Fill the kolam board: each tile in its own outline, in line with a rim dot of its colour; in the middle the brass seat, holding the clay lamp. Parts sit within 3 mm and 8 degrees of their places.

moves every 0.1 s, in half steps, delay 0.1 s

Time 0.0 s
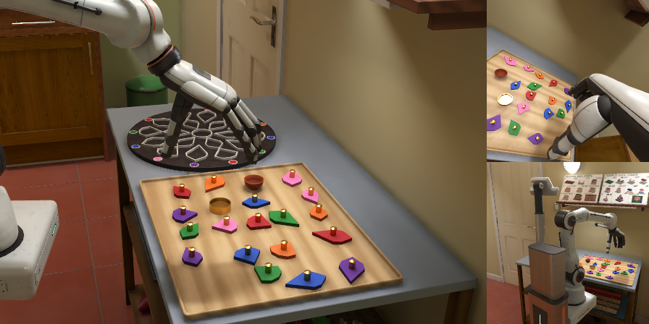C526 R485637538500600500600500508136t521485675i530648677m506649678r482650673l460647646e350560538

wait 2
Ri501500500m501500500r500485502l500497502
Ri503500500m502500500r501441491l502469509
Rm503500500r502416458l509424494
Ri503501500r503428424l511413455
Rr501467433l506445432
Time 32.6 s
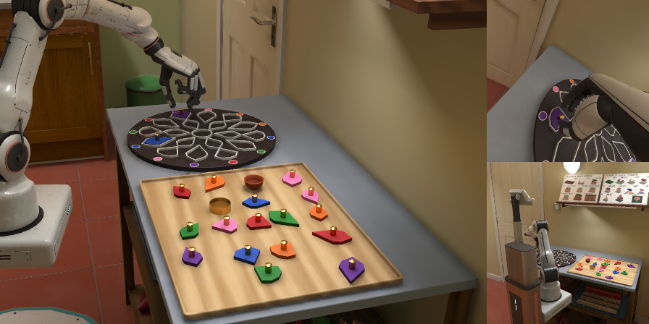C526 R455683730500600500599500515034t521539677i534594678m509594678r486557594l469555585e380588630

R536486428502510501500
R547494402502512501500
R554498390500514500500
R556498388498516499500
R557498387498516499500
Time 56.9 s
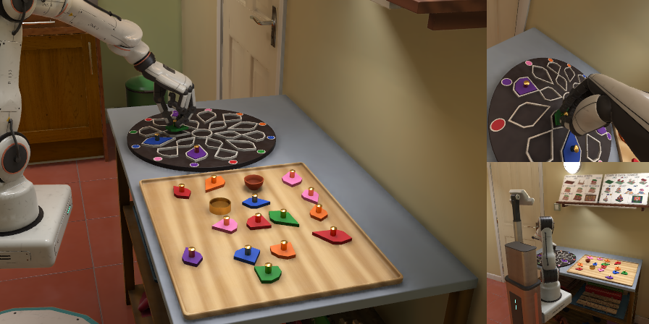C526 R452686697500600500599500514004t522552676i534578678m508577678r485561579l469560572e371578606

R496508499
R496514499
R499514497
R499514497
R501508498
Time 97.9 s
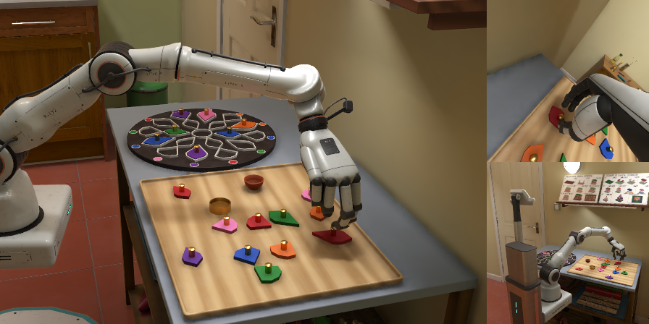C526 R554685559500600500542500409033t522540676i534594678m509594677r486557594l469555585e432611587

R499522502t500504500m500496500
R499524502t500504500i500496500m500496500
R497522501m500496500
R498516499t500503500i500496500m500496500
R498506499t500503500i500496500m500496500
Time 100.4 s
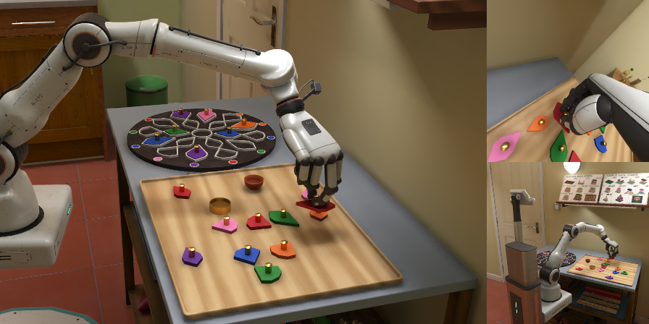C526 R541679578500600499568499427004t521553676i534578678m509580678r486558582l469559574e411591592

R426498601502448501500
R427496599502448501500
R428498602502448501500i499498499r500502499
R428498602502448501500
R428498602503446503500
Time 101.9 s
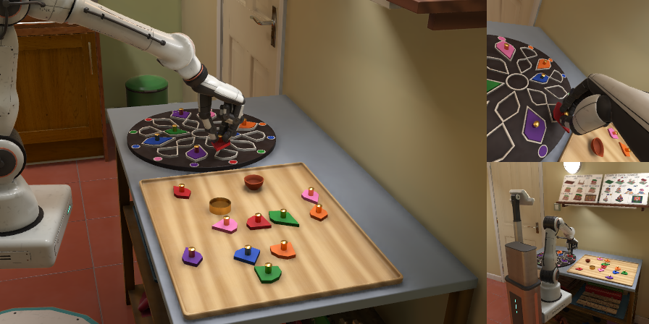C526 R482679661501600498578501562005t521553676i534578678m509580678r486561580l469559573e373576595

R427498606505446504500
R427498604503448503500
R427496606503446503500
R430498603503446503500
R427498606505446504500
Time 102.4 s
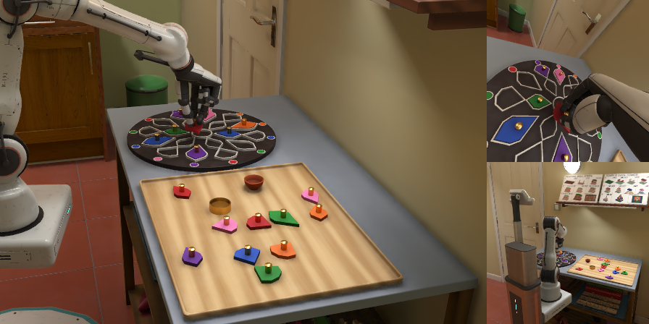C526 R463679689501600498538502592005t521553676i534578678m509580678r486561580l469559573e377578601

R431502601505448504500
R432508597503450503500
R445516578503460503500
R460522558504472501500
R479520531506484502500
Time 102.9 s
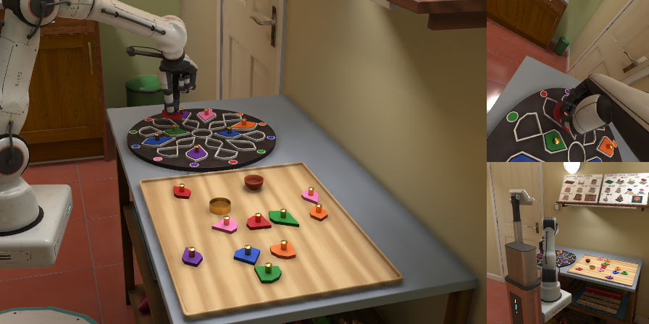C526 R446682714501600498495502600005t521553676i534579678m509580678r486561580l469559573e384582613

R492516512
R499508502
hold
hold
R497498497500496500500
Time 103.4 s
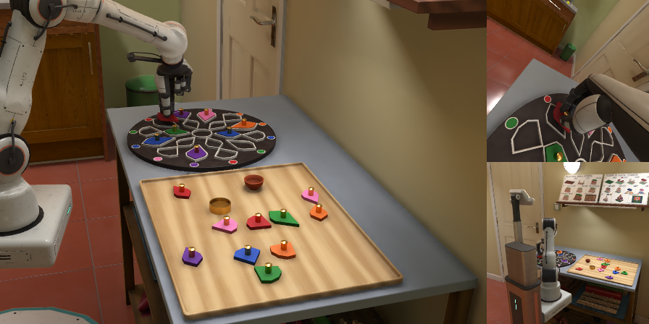C526 R444685716500600500491500600005t521553676i534579678m509580678r486561580l469559573e385583614

R494500494500492500500
R493502491500490500500
R491502488500490500500
R493504491499492502500
R496506494499494502500
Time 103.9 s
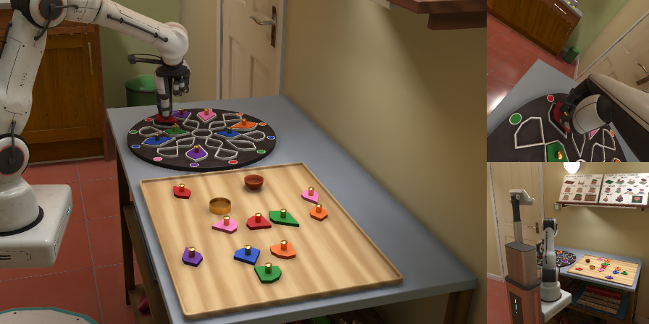C526 R442686715500600500483500599005t521553676i534579678m509580678r486561580l469559573e386583614

R498512495
R499512497
R499510497
R499508497
hold
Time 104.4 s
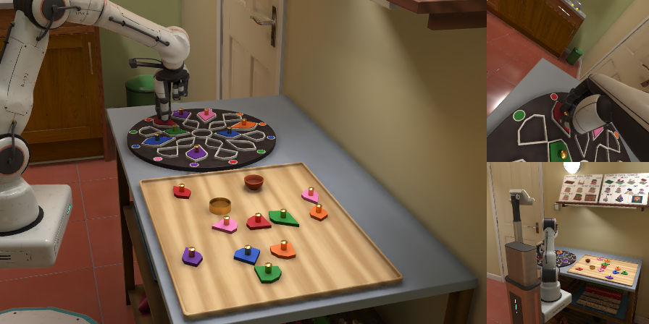C526 R442689714499600500482500598004t521553676i534578677m509579677r486561580l469559573e387584615

hold
hold
R499500497501500498500t499503499i500499500m500498499
Rt500499500i500499500m500499500
Ri500501500m500501500
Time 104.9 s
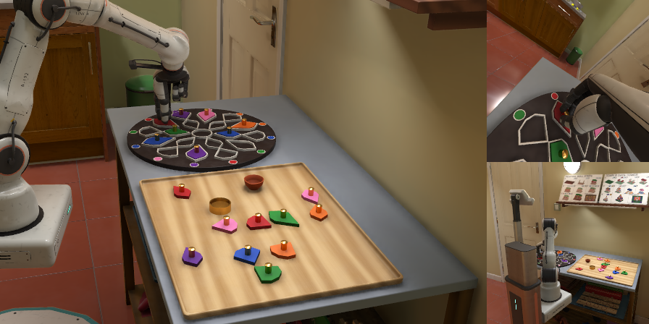C526 R442690714500600500482500598005t521553676i534579678m509580678r486561580l469559573e387584615

Rt500498500i500502500m500502500
Rt500498500i500503500m500503500
Rt500497500i500503500m500503500
Rt500491500i500510500m500508500r500497504l501498503
Rt500489500i500513500m500510500r500498504l501497505
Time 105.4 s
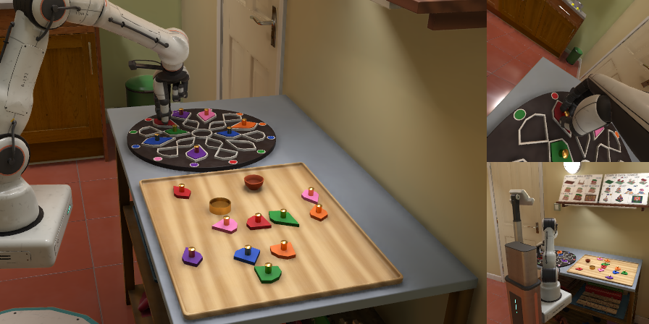C526 R442690714500600500482500598014t521548676i534584678m509585678r486561581l469559573e387584615

Ri500510500m500509500r500497509l501497508
Rr500499507
Rl500500504
Rr500500503l500500502
R498492499r500500503l500500503
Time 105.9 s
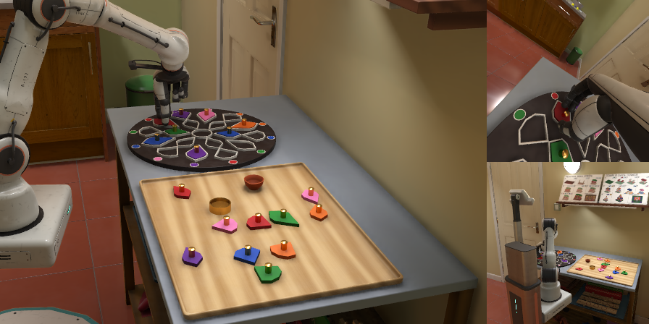C526 R442690714500600500482500598033t521540676i534593678m509594678r486558590l469556581e387584615

R498486499
R499476497r500499502l501500502
R499468496r500499502
R503466484
R509472467500502500500
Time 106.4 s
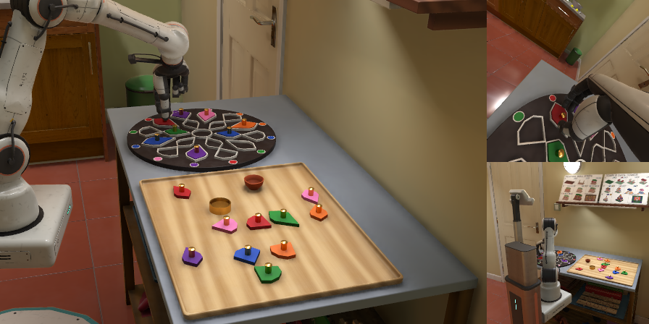C526 R442684713500600500482500598033t521539676i534593678m509594678r486557594l470556584e385582613

R521484442500504500500
R529492413500506500500
R536496392499508502500
R538498386499508502500
R540500387497508501500
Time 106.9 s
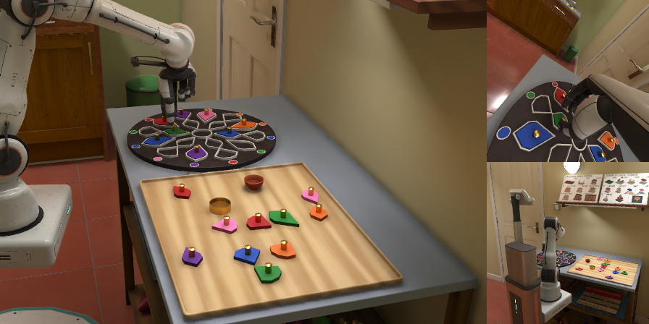C526 R450681690500600501488499599033t521539676i534594678m509594678r486557594l470556584e381579602

R541500385497508501500
R539500382498508499500
R539498384496508499500
R539500384496508501500
R539500384496508501500
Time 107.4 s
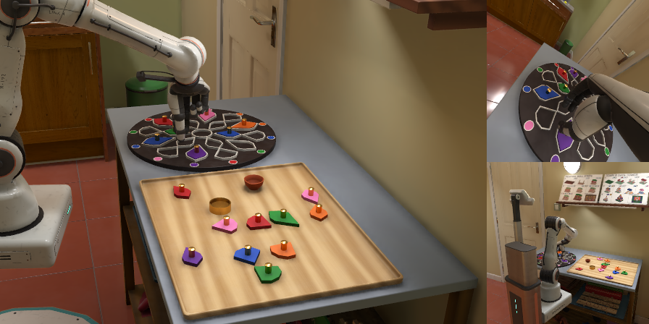C526 R461681659500600501495499600033t521539676i534594678m509594678r486557594l470556584e378577594

R539500382497508501500
R541500385497508501500
R542500381496508501500
R539500384496508501500
R539500384496508501500
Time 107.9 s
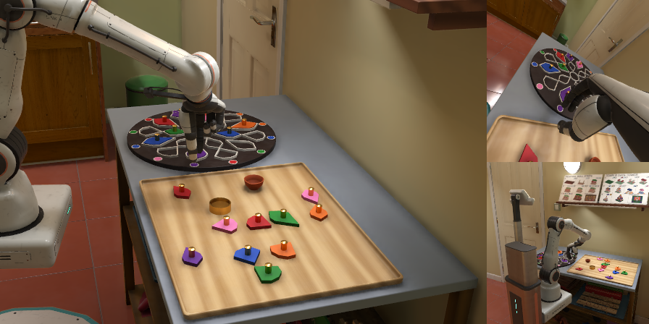C526 R472681628500600501503499600033t521539676i534594678m509594678r486557594l470556584e381578589

R541500385496508501500
R541500383497508501500
R539500382497508501500
R539500384497508501500
R540500387498508499500
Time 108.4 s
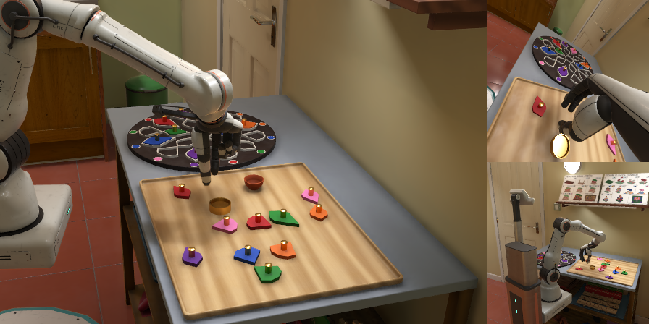C526 R483681597500600501511499599033t521539676i534594678m509594678r486557594l470556584e391581582

R541502385496508499500
R537504388496508501500
R531508405497508501500
R523512430
R515512457496502499500
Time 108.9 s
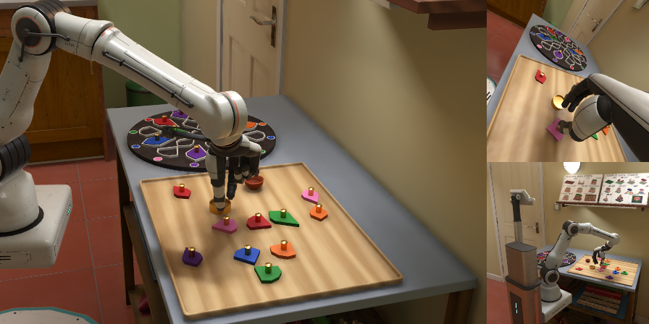C526 R492683570499600501518499598033t521539676i534594678m509594678r486557594l470556584e401587572

R507508481496502499500
R501504496
hold
hold
hold
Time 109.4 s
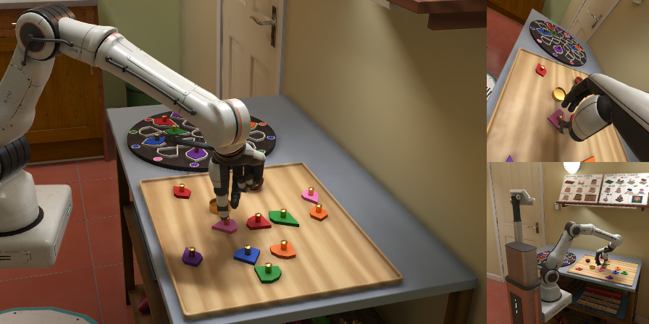C526 R494685567500600500518500598033t521539676i534594678m509594678r486557594l470556584e402588571

hold
hold
hold
R497498501
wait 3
R498506499t500505500i500496500m500496500
R499514497
R499522497i500496500m500495500
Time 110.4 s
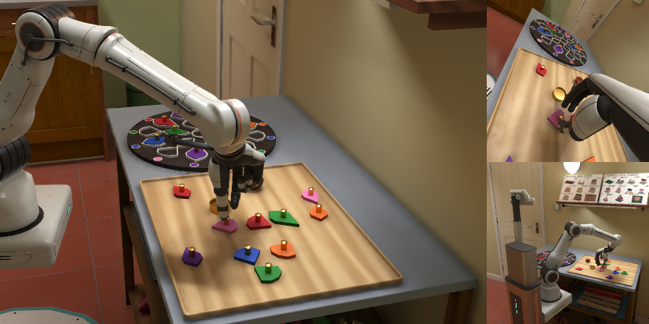C526 R494686567500600500518500598027t521543676i534591678m509591678r486557594l470556584e402588571

R498526499t500504500i500496500m500495500
R498522499t500504500i500496500m500495500
R498516499i500496500m500495500
Rt500504500i500496500m500495500
Rt500504500i500496500m500495500
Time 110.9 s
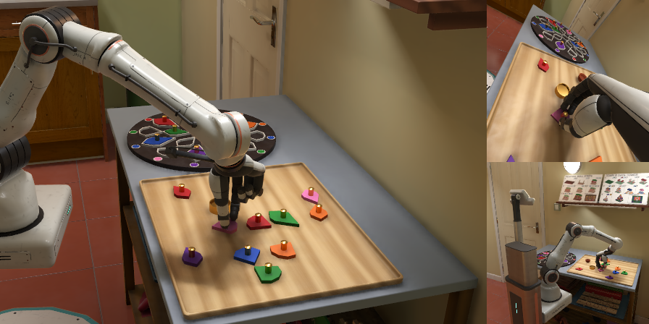C526 R494692567500600500518500598015t521548676i534585678m509584678r486557594l470556584e404589570

R497498501t500504500i500496500m500495500
Rt500504500i500496500m500495500
Rt500504500i500496500m500495500
Rt500499500i500495500m501500500
Rt500502499i499499500m500499499
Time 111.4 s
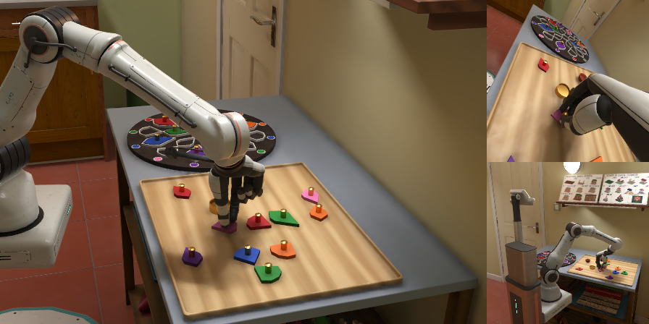C526 R494692567500600500518500598006t521551677i534580678m509578679r486557594l470556584e404589570

Rt500507498i499498499m500497498r500500498l500500499
Rt501513496i499497498m499494497r500500496l501500496
Rt501510497i499497498m500495498r500500496
R498496499t501508498r500500496l501501496
R498486499t500506498i499497499r500500496l501501496
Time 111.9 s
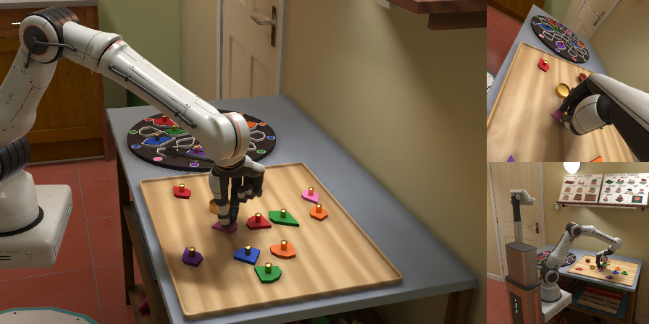C526 R494692567500600500518500598004t522553676i534580678m509578678r486557590l470556580e404589570

R498472499t500505499m499496499r500500496
R497458503500502500500m499497499r499501496l500501497
R495450509500504500500r499501496l500500497
R488454523500516500500l500501497
R480466539500528500500r500502498l500501498
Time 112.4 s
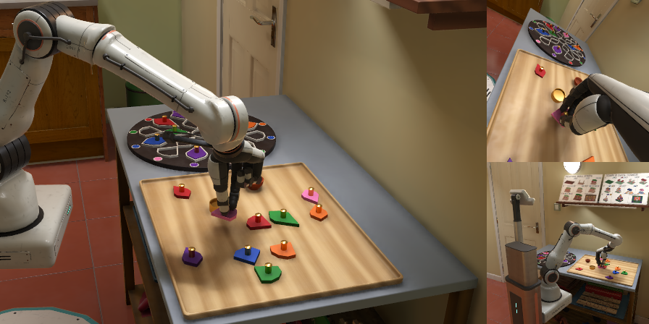C526 R493682569500600500524500597005t522553677i533580678m508577678r486557583l470557575e399585572

R470480560502542501500t500507498r500502498l500501498
R466492573501552498500m500497498r500502498l500501498
R462498578501556498500r499502498
R461496580501556498500r499502498
R462498578501554498500m500497499
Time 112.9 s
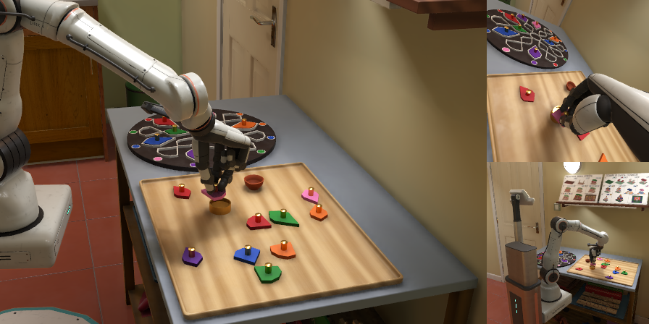C526 R484679588499600500565501576004t521553677i533580678m508577677r486560581l469559573e374576584

R463496574501552498500
R468498565501546498500
R475498553501538498500
R477498547500534500500
R478498545500532500500
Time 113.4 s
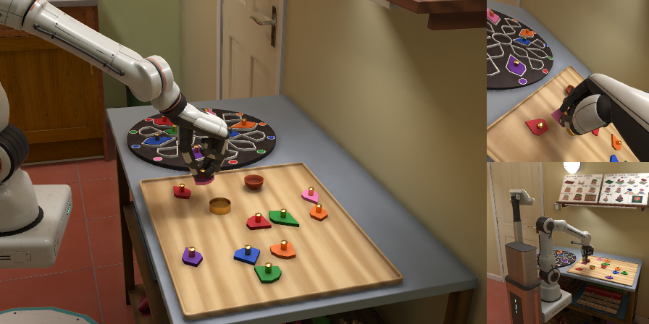C526 R476679605499600500590501543005t521553677i533580678m509578678r485561580l469559573e354575588

R482498540500528500500
R483498536501526498500
R484498535501524498500
R484498535502524501500
R483498536502526501500
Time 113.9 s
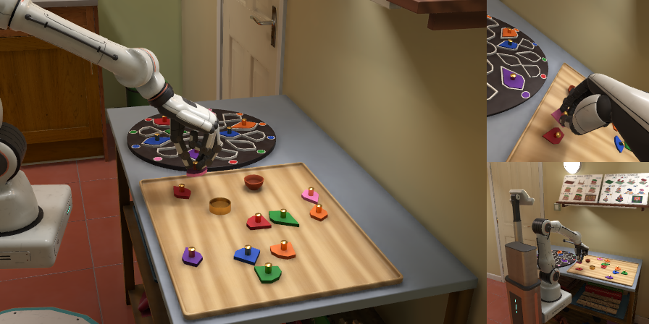C526 R471679615500600500598500519005t521553677i533580678m509578678r485561580l469559573e346576585

R483498536500526500500
R483498536500526500500
R484500535502526501500
R482500540501530503500
R478500550499536502500
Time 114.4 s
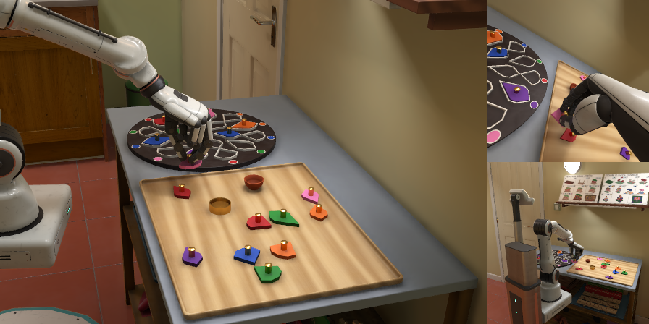C526 R467679625500600500600500494005t521553677i533580678m509578678r485561580l469559573e346576582

R476498557500540500500
R471498564500546500500
R466500573499552502500
R463502580501556503500
R463502580501558503500
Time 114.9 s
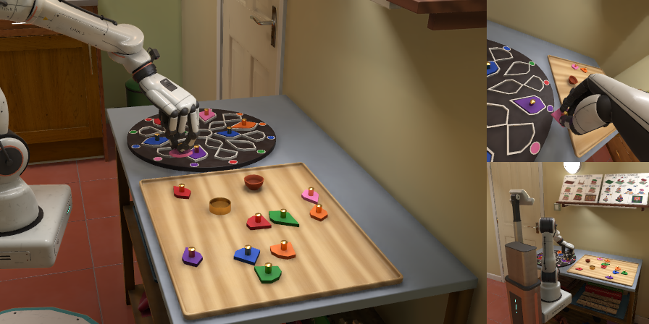C526 R459679643502600500587499450005t521553677i533580678m509578678r485561580l469559573e359575587

R464506578501556504500
R465514575501552504500
R470522561501544504500
R478528543501532504500
R489524519502516505500
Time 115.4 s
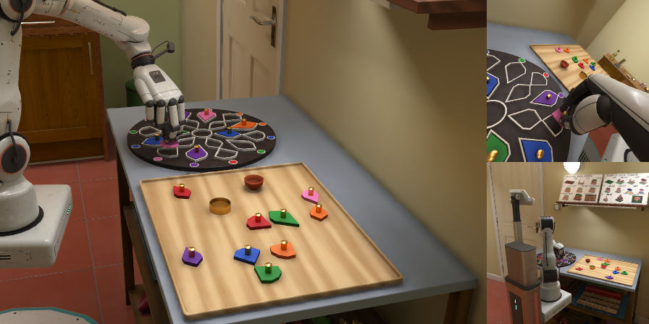C526 R451683661502600499557498418005t521553677i533580678m509578678r485561580l469559573e373578607

R495520507502506505500
hold
hold
R499498497502500501500
hold
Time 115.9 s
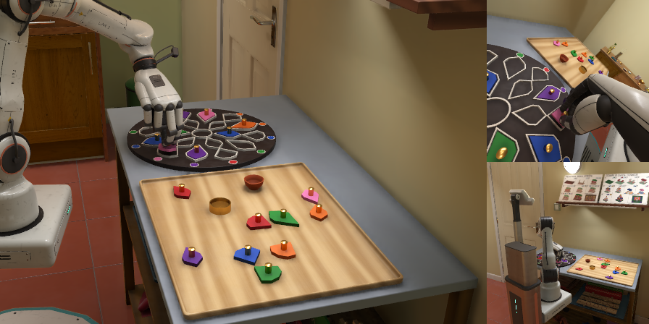C526 R450685662500600500555500416005t521553677i533580678m509578678r485561580l469559573e374579609

hold
R498502499
R498506499
R498510499
R500514500
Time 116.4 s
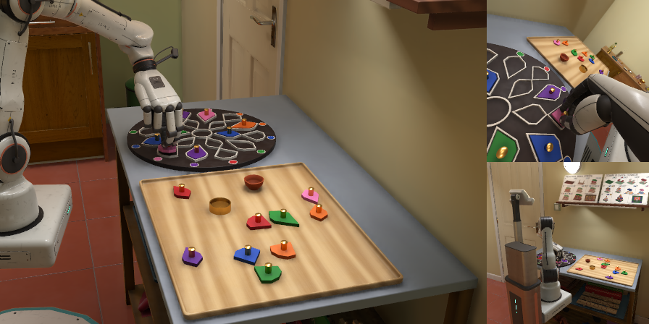C526 R450687663500600500555500416005t521553677i533580678m509578678r485561580l469559573e375579610

R501514498
R499510497
R499504497t499505498i500498499m500498499
Rr500500501l501500501
Rt499504499i500498500r500500502l501499502
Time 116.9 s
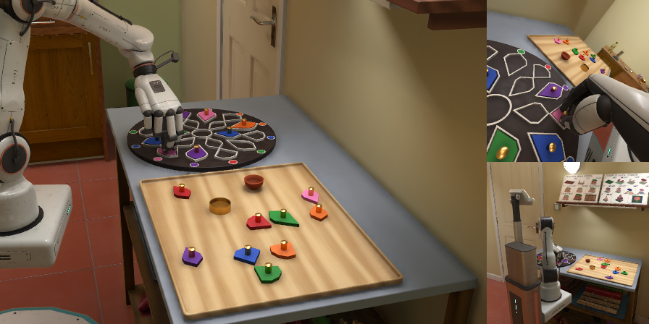C526 R450689663500600500555500416005t521553676i534580678m509578678r485561580l469559573e375579610

Rr500499502
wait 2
Rt500503499i500499499m500498499
Rt500501500i500499500m500499500
Rt500499500i500501500m500501500
Rt500498500i500502500m500502500
Rt500498500i500503500m500503500
Rt500497500i500503500m500503500
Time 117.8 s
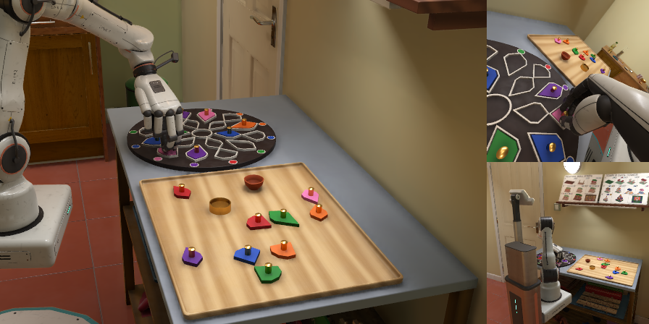C526 R450689663500600500555500416009t521551677i534582678m509580678r486560582l469558574e375579611

Rt500493500i500507500m500509500r500499503l500499502
Rt500488500i500511500m500513500r500498506
Rt500491500r500500505l501496505
Ri499505500r500500505l502497505
Rr500501504l501498504
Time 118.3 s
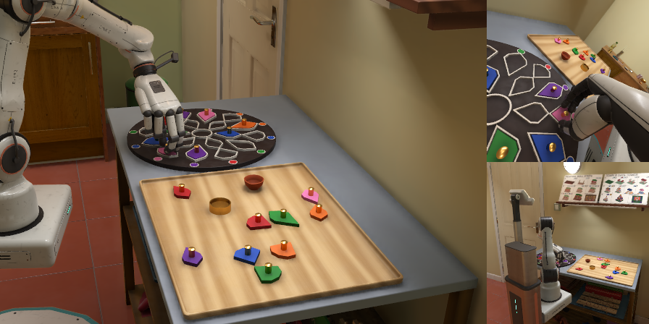C526 R450689663500600500555500416032t521540677i534594678m509594678r486558588l470554579e375579611

Rr500500503l501500503
R499496497t500499500r500500503l500500502
R499488497r500499502l500500502
R499480497r500499502l500501502
R501470498
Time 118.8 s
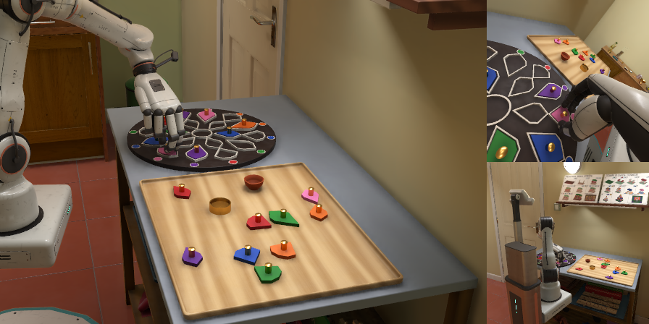C526 R450687663500600500555500416033t521539677i533594678m509594678r486558593l470554583e375579610

R501466490r500499501
R506472472
R512482449
R520490424
R525496405
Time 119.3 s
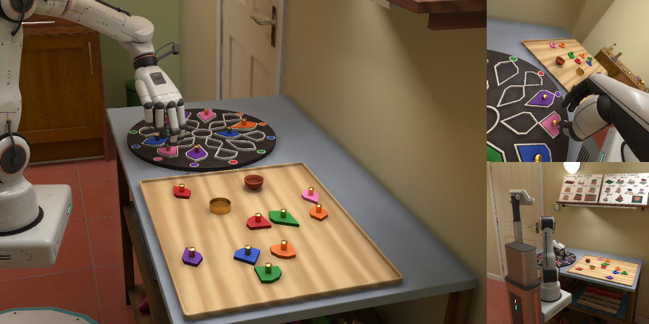C526 R453681652500600501555501417033t521539677i533594678m509594678r486557594l470555584e371577602

R527500395498498499500
R526498390
R528498391
R527500393499500497500
R527504395
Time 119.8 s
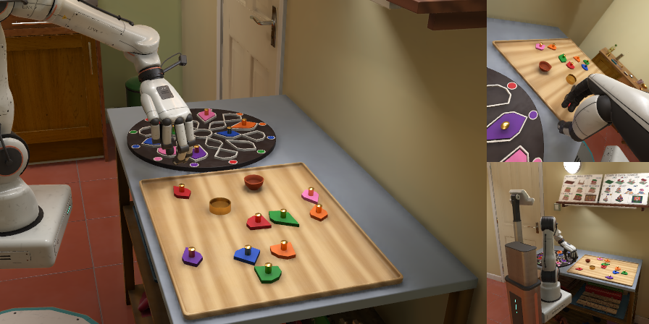C526 R460682623499600501556502417033t521539677i533594678m509594678r486557594l470555584e362575590

R523506406
R518510426496500499500
R512512455
R505510479
R503506492
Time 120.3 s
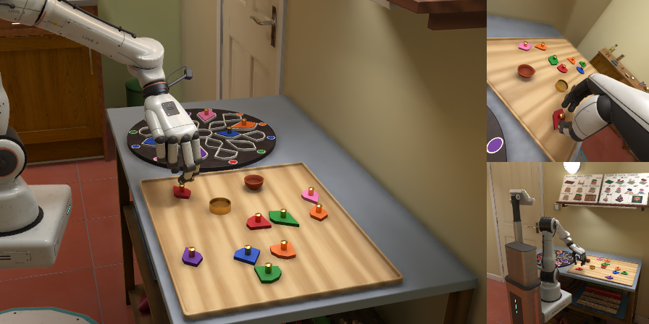C526 R464684607499600501556501417033t521539677i533594678m509594678r486557594l470555584e359575588

hold
hold
R498500499
hold
hold
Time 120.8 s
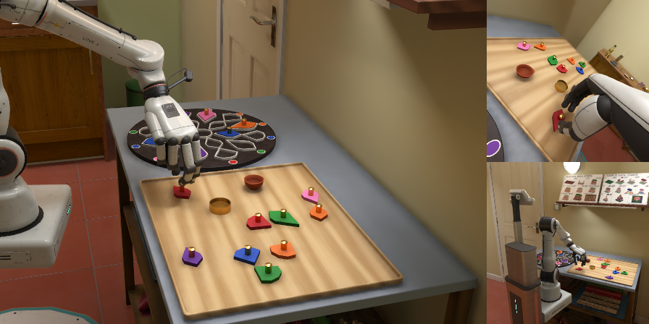C526 R465685607500600500556500417033t521539677i533594678m509594678r486557594l470555584e360575588

hold
R501500498
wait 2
R499506497t500502500i500498500m500498500
R499514497t500505500i500495500m500494500
R499522497i500495500
R499526497t500504500i500494500m500494500
R501522498t500504500i500494500m500494500
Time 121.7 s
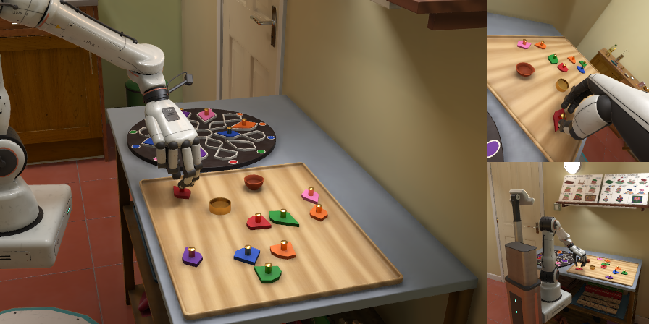C526 R464689607500600500556500417024t521544677i533589678m509589678r486557594l470555584e362575589

R500516500t500504500i500494500m500494500
R498508499t500504500i500494500m500494500
Rt500504500i500494500m500494500
Rt500504500i500494500m500494500
Rt500504500i500494499m500494499
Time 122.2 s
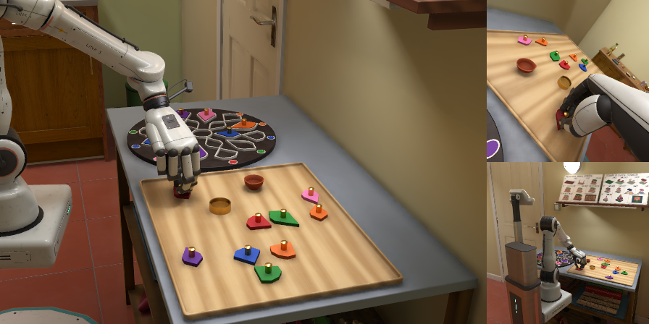C526 R465692607500600500556500417009t521549677i533580678m509580679r486557594l470555584e363575589

Rt500501500i500498500m500499499
Rt500505498i500498499m500498498r500500499
Rt501510496i499497498m500496497r500500496l501501497
Rt501513496i499495498m500494497l501501496
R501500498r500500496
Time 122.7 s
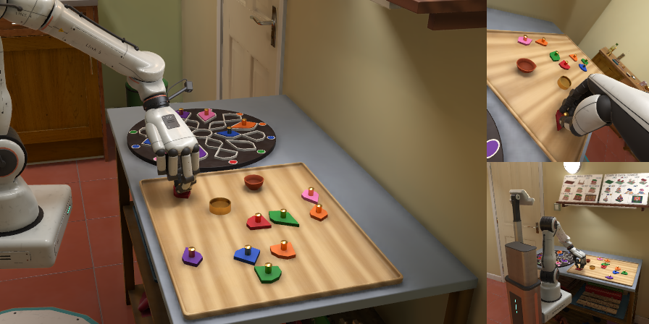C526 R465692607500600500556500417004t522552676i534577678m509578678r486557592l470556582e363575589

Rt500506498i499497499m500496498r500500496l501501496
R498498499t500505499r500500496
R498486499m499496499r500501496l500501497
R498472499t500505499i500498499r500501496l500501497
R499458502m500497499r500501496l500501497
